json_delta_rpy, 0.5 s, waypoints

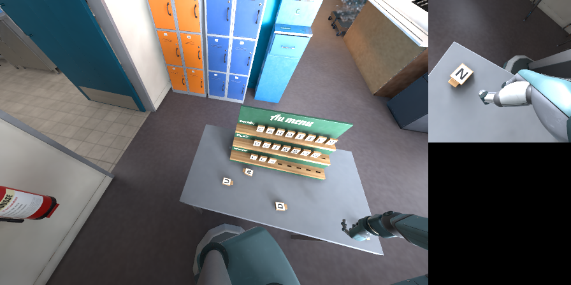R 572 64 60, 46 40 -80, -60 -53 -60, 0, tips 53 39 119, 20 42 64, 4 52 123. Base. Head 70 58. Camera -40 238 828, 19 50 -84, 94 -34 0

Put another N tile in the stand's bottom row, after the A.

{"arm": {"position": {"x": 2.1, "y": -0.3, "z": -1.5}, "rotation": {"roll": 0.0, "pitch": 0.2, "yaw": 0.0}, "thumb": {"thumb_x": 0.0, "thumb_y": 0.1, "thumb_z": 0.0}, "index": {"index_x": 0.0, "index_y": 0.7, "index_z": -0.7}, "middle": {"middle_x": -0.5, "middle_y": -0.7, "middle_z": -0.7}}, "base": {"forward": 44.9, "left": 0.0, "turn_left": 0.0}, "head": {"pan": -0.1, "tilt": 0.0}}
